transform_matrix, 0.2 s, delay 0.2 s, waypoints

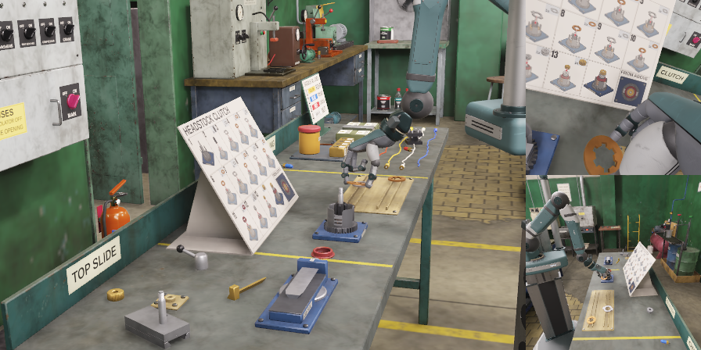R 211 433 90, -23 24 -94, 74 68 -1, 30, tips 15 15 124, 15 77 125, 7 43 69. Base. Camera -1414 890 543, 96 -13 -25, -14 -99 -2
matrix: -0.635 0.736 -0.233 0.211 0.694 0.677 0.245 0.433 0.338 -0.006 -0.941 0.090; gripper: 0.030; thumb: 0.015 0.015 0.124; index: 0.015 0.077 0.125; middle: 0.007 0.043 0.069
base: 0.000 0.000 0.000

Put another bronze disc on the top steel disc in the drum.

matrix: -0.820 0.525 -0.229 0.137 0.507 0.851 0.136 0.486 0.267 -0.005 -0.964 0.123; gripper: 0.015; thumb: 0.015 0.019 0.124; index: 0.016 0.073 0.125
